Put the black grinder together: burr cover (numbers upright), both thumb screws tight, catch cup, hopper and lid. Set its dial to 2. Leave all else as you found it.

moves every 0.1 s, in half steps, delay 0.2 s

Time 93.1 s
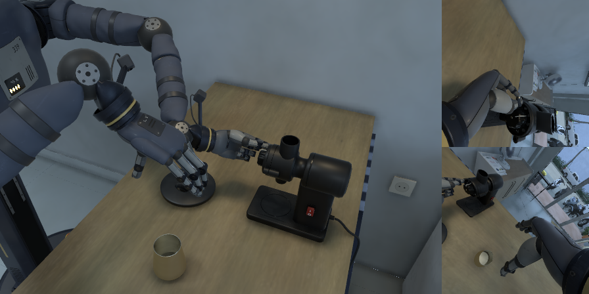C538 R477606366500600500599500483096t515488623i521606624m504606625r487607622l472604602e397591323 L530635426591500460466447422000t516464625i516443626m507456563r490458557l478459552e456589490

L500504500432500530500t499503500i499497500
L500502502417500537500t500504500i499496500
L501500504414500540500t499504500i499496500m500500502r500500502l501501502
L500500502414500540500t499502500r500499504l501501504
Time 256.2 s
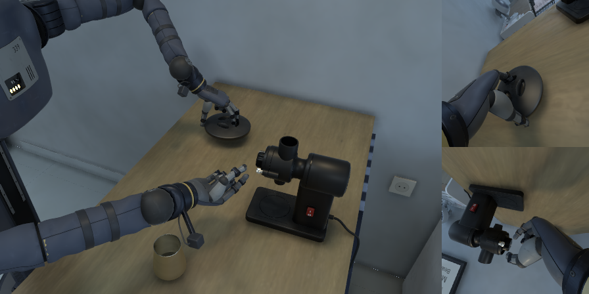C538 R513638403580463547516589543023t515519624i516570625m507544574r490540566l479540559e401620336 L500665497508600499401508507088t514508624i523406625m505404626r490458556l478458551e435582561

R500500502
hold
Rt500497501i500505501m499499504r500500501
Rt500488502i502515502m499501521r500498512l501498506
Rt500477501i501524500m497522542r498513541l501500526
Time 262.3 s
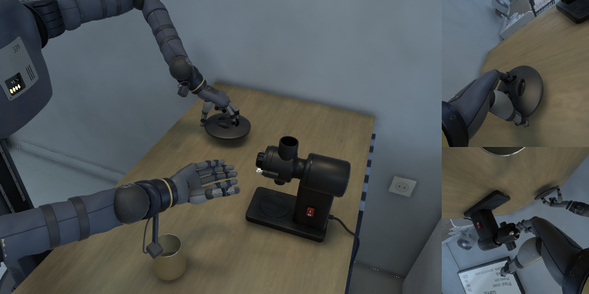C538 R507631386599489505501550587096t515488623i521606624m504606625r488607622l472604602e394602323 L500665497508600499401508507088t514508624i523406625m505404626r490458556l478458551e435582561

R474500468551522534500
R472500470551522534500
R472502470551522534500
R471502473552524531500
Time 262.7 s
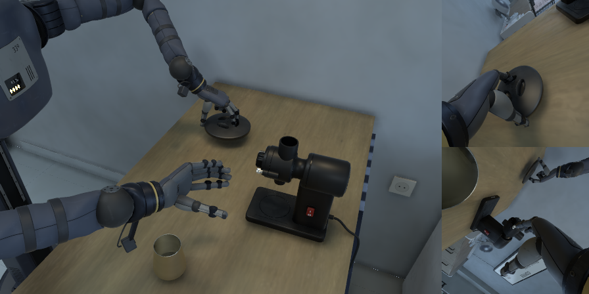C538 R501631378598516490507514599096t515488623i521606624m504606625r488607622l472604602e387597319 L500665497508600499401508507088t514508624i523406625m505404626r490458556l478458551e435582561

R469506475552524531500
R469506477552524531500
R469506477552524529500
R470506479552524529500
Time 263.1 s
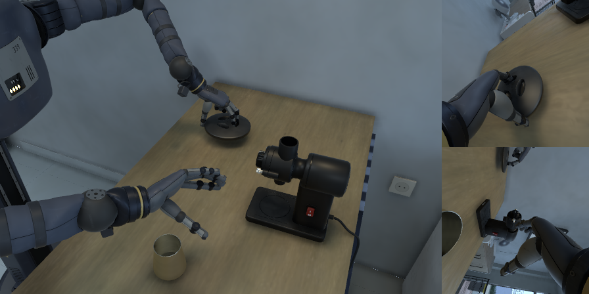C538 R494633372588545486526479594096t515488623i521606624m504606625r488607622l472604602e381594316 L500665497508600499401508507088t514508624i523406625m505404626r490458556l478458551e435582561

R468506479552524529500
R468504479552526529500
R468508481552528527500
R469508483552528527500
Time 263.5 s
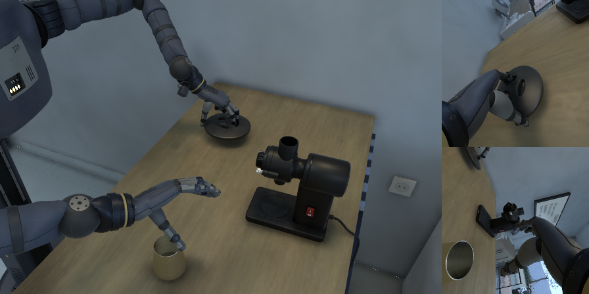C538 R487635367573568494549454574096t515488623i521606624m504606625r488607622l472604602e374593314 L500665497508600499401508507088t514508624i523406625m505404626r490458556l478458551e435582561

R470508481552528527500
R470508481551528525500
R471508483553530523500
R471510483553530523500
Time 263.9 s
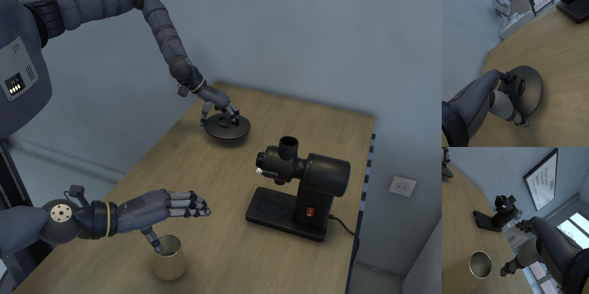C538 R480638364557581510573444540096t515488623i521606624m504606625r488607622l472604602e367593313 L500665497508600499401508507088t514508624i523406625m505404626r490458556l478458551e435582561

R472512481551530523500
R473512483551532523500
R473514483553532523500
R472516481553534521500
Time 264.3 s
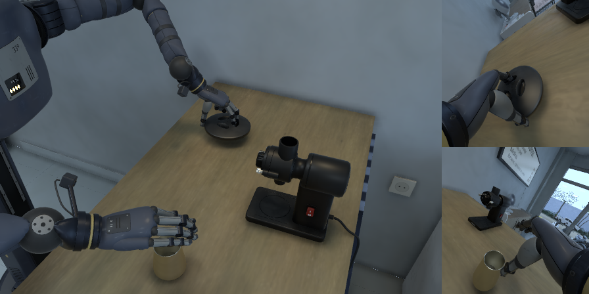C538 R473640361547583531587450500096t515488623i521606624m504606625r488607622l472604602e359593312 L500665497508600499401508507088t514508624i523406625m505404626r490458556l478458551e435582561

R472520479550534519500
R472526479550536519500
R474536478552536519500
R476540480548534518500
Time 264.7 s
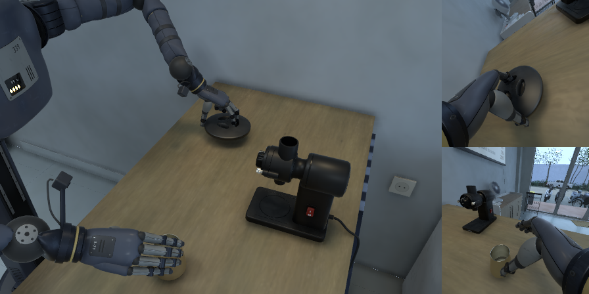C538 R467643357545574550588473462096t515488623i521606624m504606625r488607622l472604602e353592312 L500665497508600499401508507088t514508624i523406625m505404626r490458556l478458551e435582561

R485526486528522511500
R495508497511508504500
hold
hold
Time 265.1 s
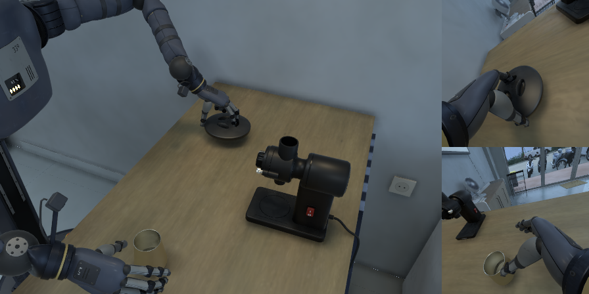C538 R462650354549562561578499438096t515488623i521606624m504606625r488607622l472604602e350592312 L500665496508600499401508507088t514508624i523406625m505404626r490458556l478458551e435582561

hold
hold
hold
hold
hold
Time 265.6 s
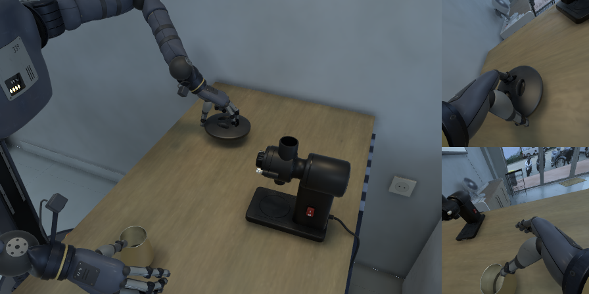C538 R462650354549561562578500437096t515488623i521606624m504606625r488607622l472604602e350592312 L500665497508600499401508507088t514508624i523406625m505404626r490458556l478458551e435582561

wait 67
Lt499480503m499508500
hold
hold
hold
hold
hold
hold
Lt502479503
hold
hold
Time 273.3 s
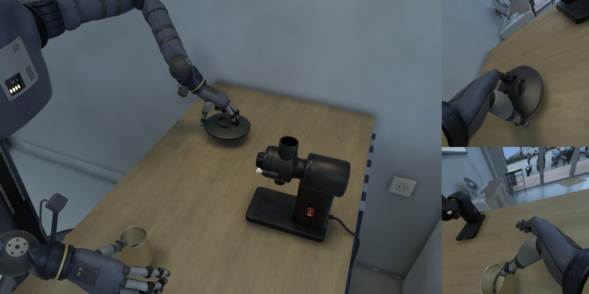C538 R462650354549561562578500437096t515488623i521606624m504606625r488607622l472604602e350592312 L500665497508600499401508507088t512508624i523406626m505404626r490458556l478458551e435582561

hold
R482476503500492500500
R465454506498484500500
R448464507498478500500
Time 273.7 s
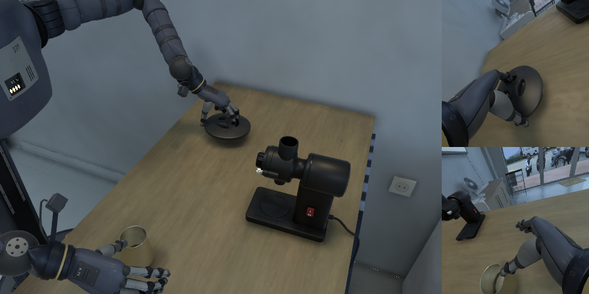C538 R462649354549561562578500438096t515488623i521606624m504606625r488607622l472604602e350592312 L500665497508600499401508507088t513508624i523406626m505404626r490458556l478458551e435582561

R443492510500474500500
R453516508500476500500
R468532504500484500500
R476538504502488500500
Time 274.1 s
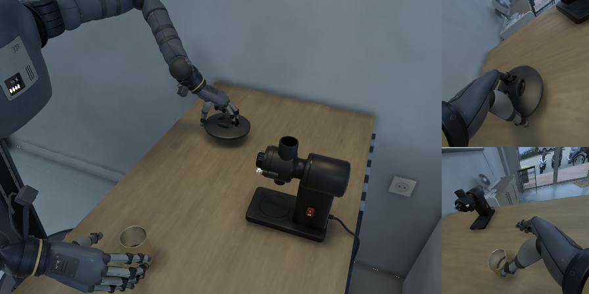C538 R451644356538562568588500452096t515488623i521606624m504606625r488607622l472604602e344581312 L500665497508600499401508507088t513508624i523406626m505404626r490458556l478458551e435582561

R485524505502492500500
R492510503
hold
hold
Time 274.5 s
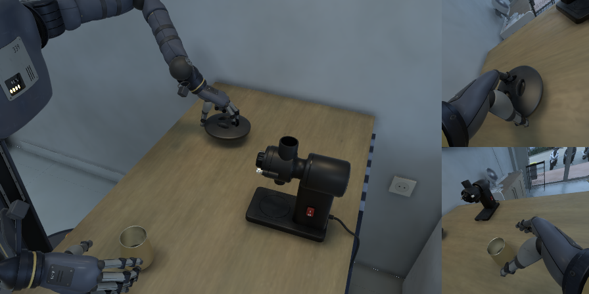C538 R447650357532562572591500459096t515488623i521606624m504606625r488607622l472604602e343582312 L500665496508600499401508507088t513508624i523406626m505404626r490458556l478458551e435582561

hold
hold
Lt502479503m498508500
hold
hold
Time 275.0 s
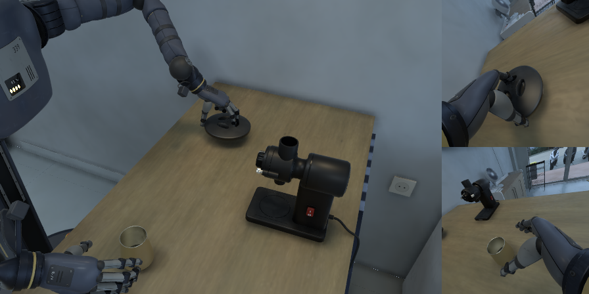C538 R446650357532562572591500459096t515488623i521606624m504606625r488607622l472604602e343582312 L500665497508600499401508507088t513508624i523406626m505404626r490458556l478458551e435582561

hold
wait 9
Re500496500
hold
R500498498e506488499
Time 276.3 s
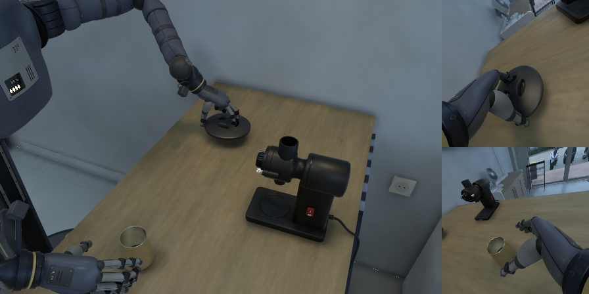C538 R446650357532562572591500459096t515488623i521606624m504606625r488607622l472604602e343582312 L500665497508600499401508507088t514508624i523406626m505404626r490458556l478458551e435582561

Re500496500 Le500502502
Re508488499
Re510488498
Re512480498
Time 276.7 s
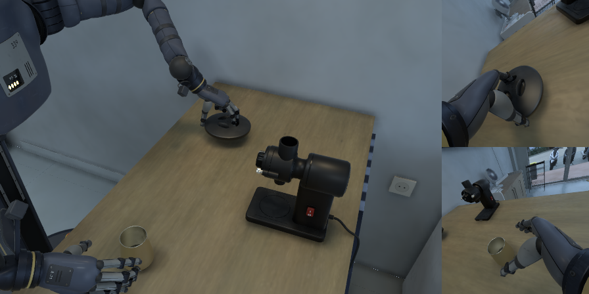C538 R446650357532562572591500459096t515488623i521606624m504606625r488607622l472604602e343581312 L500665496508600499401508507088t514508624i523406626m505404626r490458556l478458551e436581561

R500500500e516478499
Re520474498 Lt500479503
Re524468498
Re528462497
Re534456498
Re540446497
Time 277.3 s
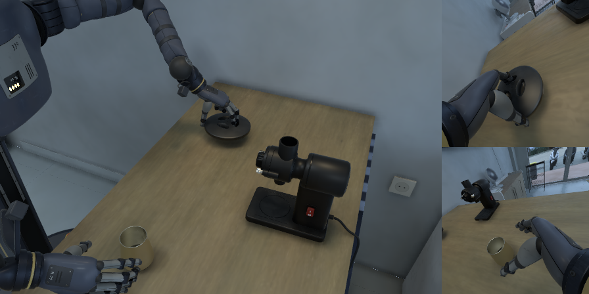C538 R446650357532562572591500459096t515488623i521606624m504606625r488607622l472604602e343581312 L500665497508600499401508507088t514508624i523406626m505404626r490458556l478458551e435581561

Re550434497
Re563420499
Re561422499
Re532456498
R501504504t500503501i500498501m500497500r500497500l500498501e522474498
R510518521e520514496 Le502494498
R521532537500502498500
R526542554
R527538560498504498500 Le498498500
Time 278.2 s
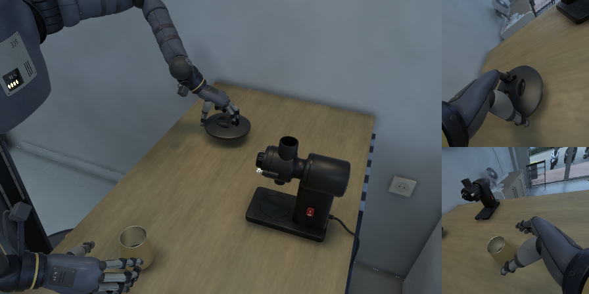C538 R447653358532562572591501459096t515490624i521603625m504604625r488604622l472603603e345581312 L500666497508600499401508507088t514508624i523406626m505404626r490458556l478458551e436580560

R522536553
R520546545
R515556538
hold
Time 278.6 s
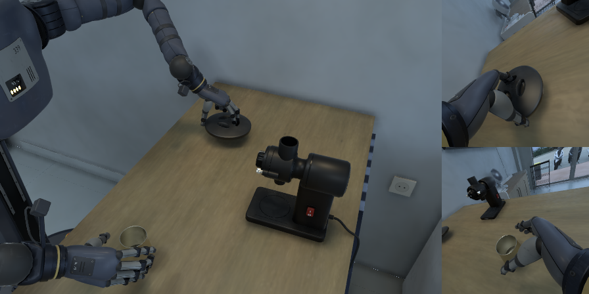C538 R452657368533558575592499461096t515491624i521603625m504603625r488604622l472602603e351590312 L500665497508600499401508507088t514508624i523406626m505404626r490458556l478458551e435581561

hold
hold
hold
hold
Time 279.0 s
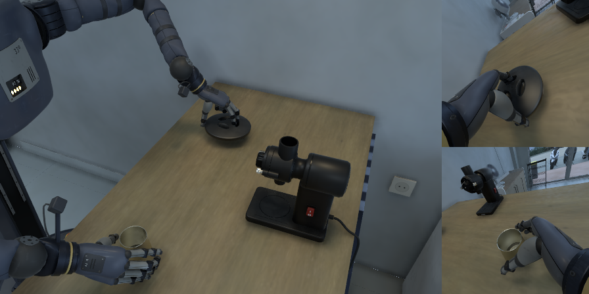C538 R454663372533562571591500458096t515491624i521603625m504603625r488604622l472602603e358593312 L500665497508600499401508507088t514508624i523406626m505404626r490458556l478458551e435581561

hold
hold
R500500500
Rt500506501i500496500m500495500r500495500l500499501
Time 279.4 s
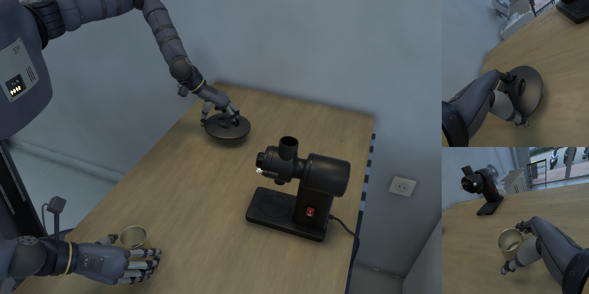C538 R453663372533562571591500458096t515491624i521603625m504603625r488604622l472602603e358593312 L500665497508600499401508507088t514508624i523406626m505404626r490458556l478458551e435581561

Ri500496500
Rt500505500i500498500m500495500r500495500
Rt500503500m500495500r500495500l501497501
Rt500503500i500504498m500495500r500495500l501496502
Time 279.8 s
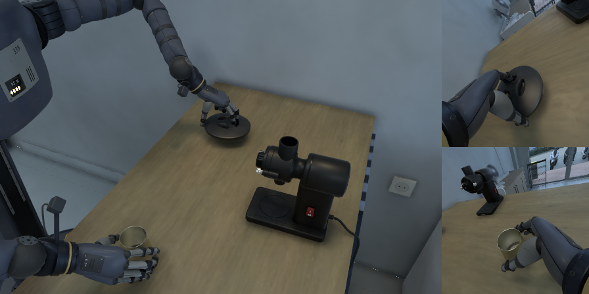C538 R453663372533562571591499458086t515496625i521596627m504599625r488599622l472602604e358593312 L500665497508600499401508507088t514508624i523406626m505404626r490458556l478458551e435581561

Rt500504500i500504498m500495500r500495500l500498501
Ri500509498m500495500r500495500l500501500
Rt500503500m500495500r500495500l500498501
Rt500503500m500495500r500495500
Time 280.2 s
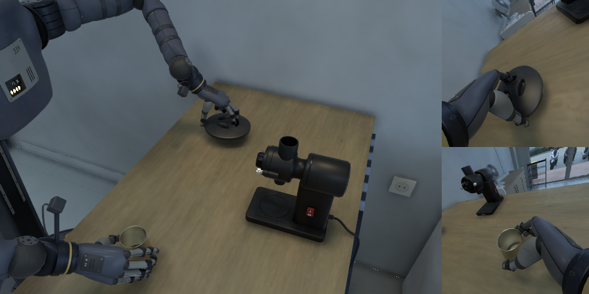C538 R453663372533562571591499458078t515500625i521595627m504593625r488593621l472599605e358593312 L500665497508600499401508507088t514508624i523406626m505404626r490458556l478458551e435581561

Rt500503500m500495500r500495500l500496502
Rt500503500m500495500r500495500l500496502
Rt500503500m500495500r500495500l500496502
Rt500503500m500495500r500495500l500496502
